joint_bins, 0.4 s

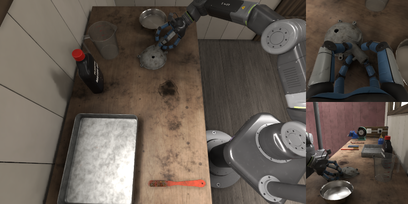R joints 28 60 23 56 -142 -69 -148, 703 9 33, 26 78 -58, 54 -61 -58, 37, tips 0 -27 145, 25 0 144, 0 25 144, -25 0 144. Camera 290 432 696, 29 -24 -93, -68 -73 -2

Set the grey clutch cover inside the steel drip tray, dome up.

128 128 128 128 128 128 128 47 128 137 128 118 128 128 128 118 128 138 128 128
